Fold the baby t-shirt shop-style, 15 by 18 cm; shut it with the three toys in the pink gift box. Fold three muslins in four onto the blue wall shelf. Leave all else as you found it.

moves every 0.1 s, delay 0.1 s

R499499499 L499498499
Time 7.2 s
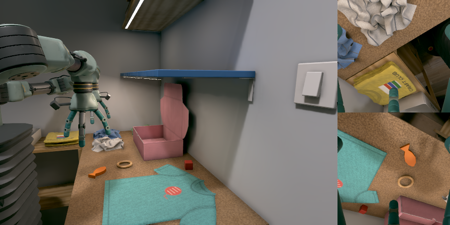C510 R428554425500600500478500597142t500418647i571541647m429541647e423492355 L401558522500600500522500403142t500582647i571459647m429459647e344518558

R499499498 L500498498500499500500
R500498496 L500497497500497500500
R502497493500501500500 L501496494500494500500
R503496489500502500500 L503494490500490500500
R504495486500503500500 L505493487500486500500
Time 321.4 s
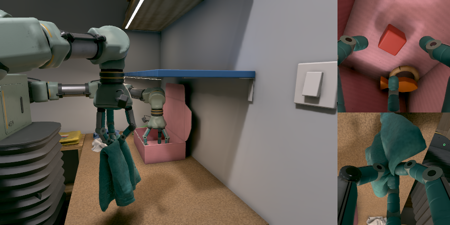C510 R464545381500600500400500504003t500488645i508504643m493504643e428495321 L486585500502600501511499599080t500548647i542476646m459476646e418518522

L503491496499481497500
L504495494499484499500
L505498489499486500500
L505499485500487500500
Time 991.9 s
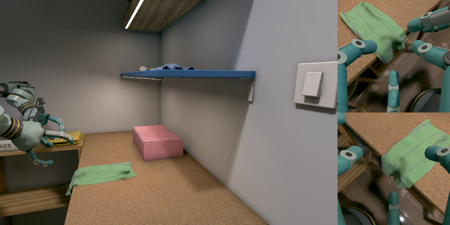C510 R402564425537558573564541435095t500444646i548528647m452528646e387511315 L386562448573557462486459410055t500536647i531482647m469482647e306523529

Le507479498
Le507476498
Le507478497
hold
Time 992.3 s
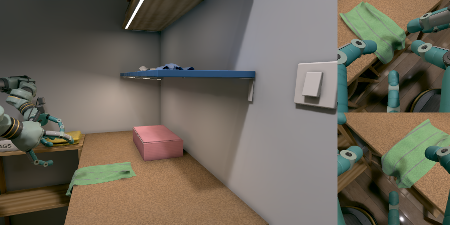C510 R402564425537558573564541435095t500444646i548528647m452528646e387511315 L386562447573557462486459410055t500536647i531482647m469482647e307516529

hold
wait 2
L499499500
R499502499e500505501 L499503500e501504499
R499509499e500512501 L499509500e502509499
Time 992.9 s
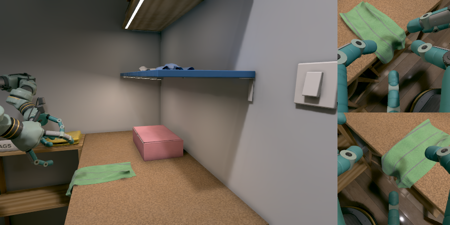C510 R402564425537558573564541435095t500444646i548528647m452528646e387511315 L386562448573557462485459410055t500536647i531482647m469482647e308513529

R499517499e500520501 L499517499e502518499
R499523500e500525501 L499523499e502525499
R499527500e500529501 L499527499e502529499
R499530500e500531501 L499530500e501531499
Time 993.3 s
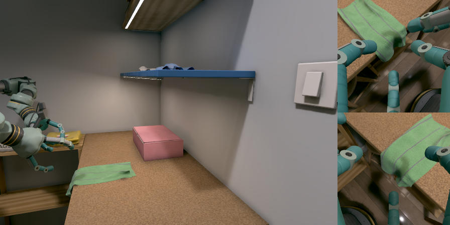C510 R402570425537558573564541435095t500444646i548528647m452528646e386517315 L386568448573557462486459410055t500536647i531482647m469482647e308519529

R499527500e500529501 L499527500e501529499
R499525500e500526501 L499525500e501527499
R498521499e500523501 L499521499e502523499
R498522499e500524501 L499522499e502524499
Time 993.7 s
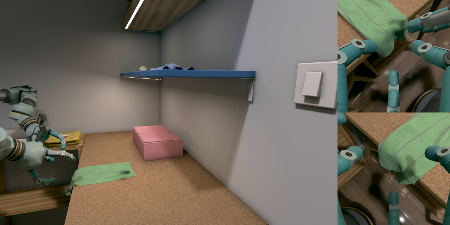C510 R402581425537557573564541435095t500444646i548528647m452528646e386528315 L386579448573557462485459410055t500536647i531482647m469482647e308530529

R499524499e500525501 L499523499e501525499
R500523500e500524501 L499523500e501524499
R499518500e500520501 L499518500e501520499
R499515500e500518501 L499516500e502517499
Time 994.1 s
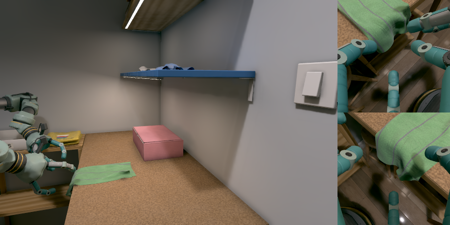C510 R402591425537558573564541435095t500444646i548528647m452528646e386538315 L386588448573557462485459410055t500536647i531482647m469482647e308539529

R498517499e500519501 L499517499e502519499
R499516499e500518501 L499516499e501519500
R499510500 L499510499e500513501
Le501505499
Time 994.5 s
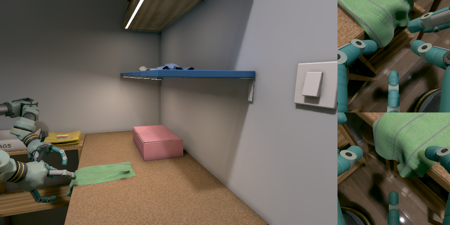C510 R402598425537558573564541435095t500444646i548528647m452528646e386545315 L386595447573557462486459410055t500536647i531482647m469482647e308546529

hold
hold
hold
hold
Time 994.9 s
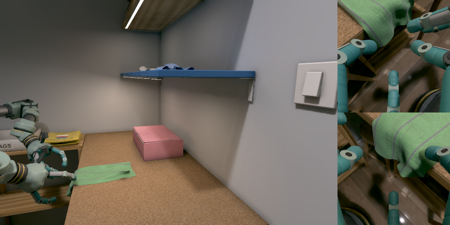C510 R402598425537557573564541435095t500444646i548528647m452528646e387545315 L386596447573557462485459410055t500536647i531482647m469482647e308547529

R500500500t500499500i501500500m499501500
R501501501t500496500i504502500m497502500e500508502
R504502503
R506503504t500496500m497502500
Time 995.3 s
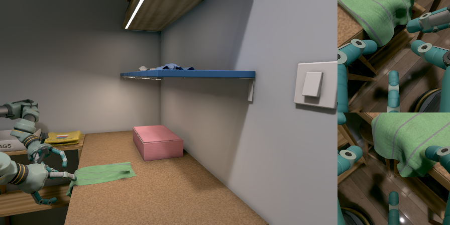C510 R402599426537558573564541435097t500443647i549528647m451528647e387546315 L386596447573557462485459410055t500536647i531482647m469482647e308547529

R508503505500500499500t500496500i503502500m496502500
R510503506m497502500
R511502507t500497500i503501500m497502500
R513501507i502501500
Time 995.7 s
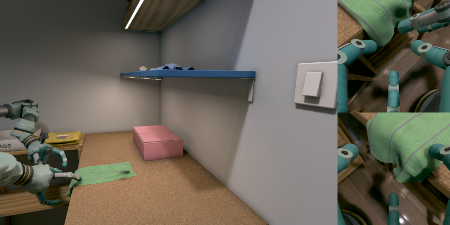C510 R405600428538557573564541435107t500438647i553531647m447531647e387548317 L386596448573557462486459410055t500536647i531482647m469482647e308547529

R515500507t500499500
R517499507
R518499507
R517499507
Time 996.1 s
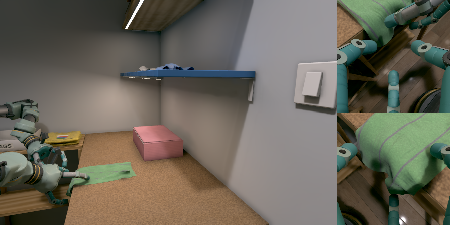C510 R411601430538557573564541435110t500437647i555531647m445532647e388548320 L386596448573557462486459410055t500536647i531482647m469482647e308547529

R512499505
R507499502t500501500e502495507
R503498500t500505500i495497500m505497500e501495504
R500497499t500504500i497499500m503498500
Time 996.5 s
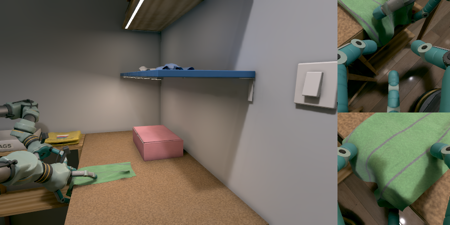C510 R417601433538557573564541435110t500437647i555531647m445532647e389547322 L386596448573557462485459410055t500536647i531482647m469482647e308548529

R499495499t500504500i496498500m504498500
R499496498t500505500i493496500m507496500
R500496497t500501500i498498500m503498500
R500496497t500502500i496498500m504497500
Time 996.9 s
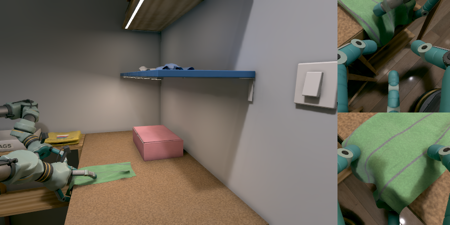C510 R417600432538557573564541435099t500442647i550529647m450529647e389546322 L386596448573557462485459410055t500536647i531482647m469482647e308548529

R499496498t500502500i497498500
R498497498t500503500i496498500m504498500
R497497498t500503500i496498500m504498500
R497497497t500503500i496498500m505498500
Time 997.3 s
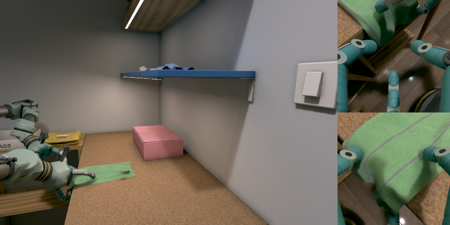C510 R417599432538557573564541435091t500445647i546526647m454526647e389545322 L386596448573557462485459410055t500536647i531482647m469482647e308548529

R496496497t500504500i496498500m504498500
R494496496t500508500i496497500m504497500
R492496496t500505500i496498500m503498500
R492496496t500505500i496497500m504497500
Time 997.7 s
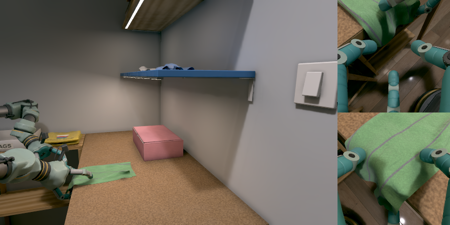C510 R416598431538557573564541435081t500450647i541524647m459524647e388544320 L386596448573557462485459410055t500536647i531482647m469482647e308548529

R493495496t500505500i496498500m504498500
R494495497t500505500i496497500m504498500
R495495497t500505500i496498500m504498500
R495496497i496498499m504498499
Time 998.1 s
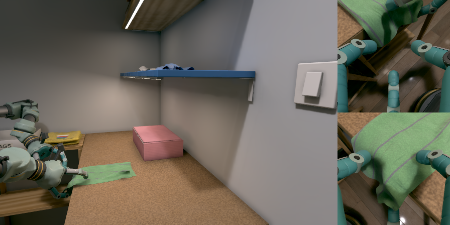C510 R413597429538557573564541435068t500457647i536521647m464521647e388544318 L386596448573557462485459410055t500536647i531482647m469482647e308548529

R496496497t500511497i486492496m514492496
R496496497t500505500i496497500m504498500
R496496497t500504501i498499501m502499501
R496496497t500502500i497499500m502499500
